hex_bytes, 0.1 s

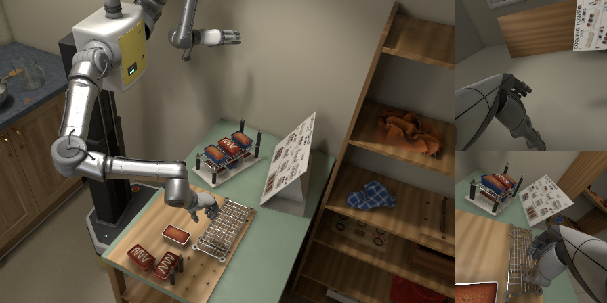R -22 1087 873, 1 100 1, 81 -1 59, 32, tips 15 27 134, 25 75 135, 6 75 135, -11 75 132. L 42 730 1573, 53 37 76, -84 35 42, 104, tips 9 10 133, 25 -112 135, 6 -113 135, -11 -113 131. Camera 1245, 4 66 75, 100 -7 0

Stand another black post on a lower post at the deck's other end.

7746F582F8057FE813B14800800800800800800800800800800800800800800800800800800000800800800800800800800800800800800800
